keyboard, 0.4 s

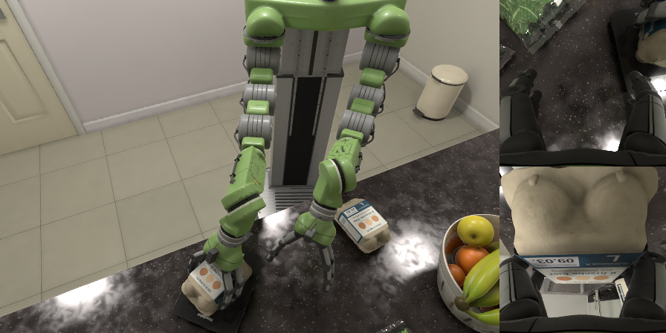R -102 794 318, -33 89 -33, 71 0 -70, 99, tips 18 -59 147, 18 56 147, -18 58 147, -18 -57 148. L 113 775 347, -30 81 -51, -86 0 52, 126, tips 18 74 147, 18 -74 147, -18 -74 147, -18 74 147. Camera 860, -1 75 66, 100 1 0

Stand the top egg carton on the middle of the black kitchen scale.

R> a2 f10 x15 L> a18 f12 w9 q1
